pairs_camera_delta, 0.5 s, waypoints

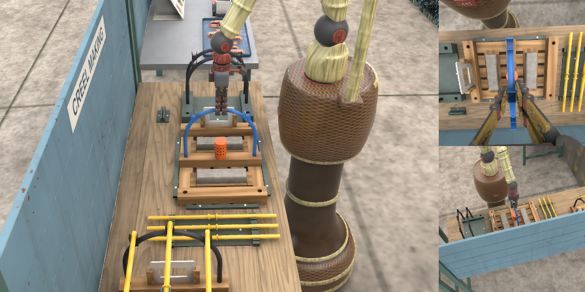R 6 -144 1879, -1 79 61, 4 61 -79, 19. Base. Camera 1324, 1 -79 -61

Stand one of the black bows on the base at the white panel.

position x=+0 y=+0 z=+0 grip=+2
